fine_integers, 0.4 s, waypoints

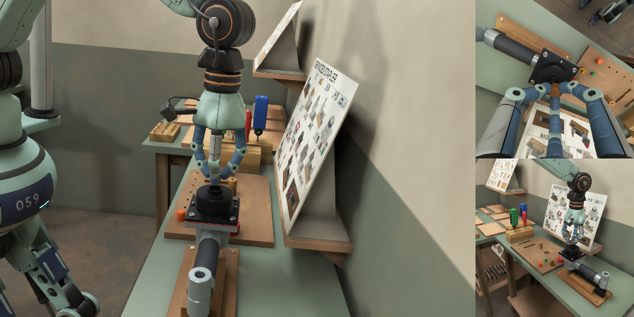R 537 -19 203, -1 0 -100, -26 97 0, 14, tips 0 -15 146, 14 8 146, -13 8 146. Base. Camera 747 -571 466, -28 89 -37, 94 33 8
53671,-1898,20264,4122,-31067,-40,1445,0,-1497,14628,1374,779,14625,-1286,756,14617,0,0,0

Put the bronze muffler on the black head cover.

53908,-2240,19841,4117,-31058,-35,8,0,-668,14249,286,157,14072,-256,175,14035,-15,6,0
